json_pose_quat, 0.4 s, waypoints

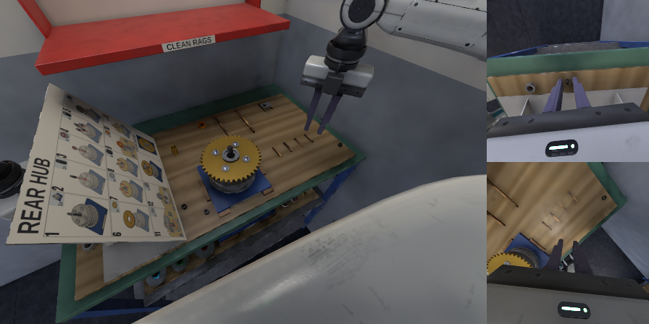R 408 -364 173, 0 0 -100, -76 -65 0, 24. L 494 296 29, 2 -10 -99, 99 16 0, 24. Base. Head -24 52. Camera 139 -30 500, 57 -25 -79, -40 -92 0
{"right": {"position": [0.408, -0.364, 0.173], "rotation": [0.000, 0.909, -0.418, -0.001], "gripper": 0.024}, "left": {"position": [0.494, 0.296, 0.029], "rotation": [0.040, 0.648, 0.760, -0.034], "gripper": 0.024}, "base": [0.000, 0.000, 0.000], "head": [-0.415, 0.904]}

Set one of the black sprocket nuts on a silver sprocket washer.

{"left": {"gripper": 0.000}, "head": [-0.413, 0.904]}
